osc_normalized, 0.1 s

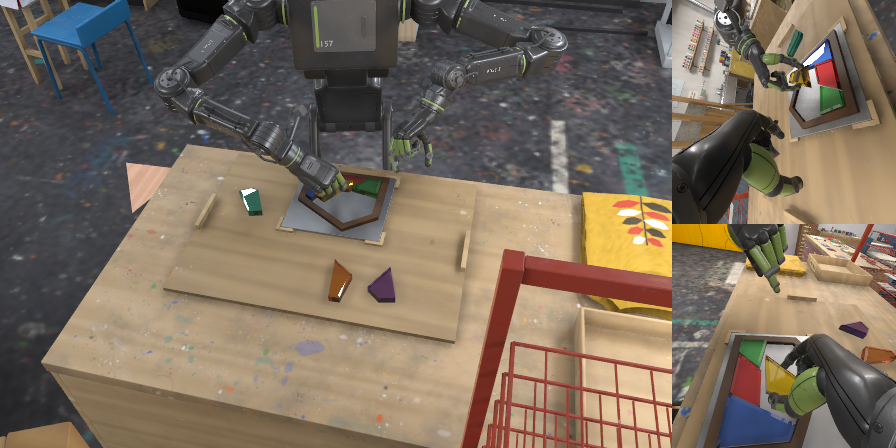R 413 -30 74, -38 25 -89, 56 83 0, 25, tips 15 18 124, 15 72 125, 6 45 62, -10 43 56, -22 41 51. L 425 164 144, 43 12 -90, -26 97 0, 42, tips 15 -8 125, 15 -86 125, 6 -44 74, -10 -40 66, -21 -39 59. Base. Camera 1580 54 1111, -70 -5 -71, -3 100 -4

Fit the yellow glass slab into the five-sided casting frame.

[-0.003, 0.002, -0.004, 0.000, 0.001, 0.006, 0.79, 0.000, 0.000, 0.000, 0.000, 0.000, 0.000, 0.000, 0.000, 0.000, 0.000, 0.000, 0.000, 0.000, 0.000, 0.000, 0.000, 0.000, 0.000, 0.000, 0.000, 0.000, 0.11, 0.000, 0.000, 0.000, 0.000, 0.000, 0.000, 0.000, 0.000, 0.000, 0.000, 0.000, 0.000, 0.000, 0.000, 0.000, 0.000, 0.000, 0.000]
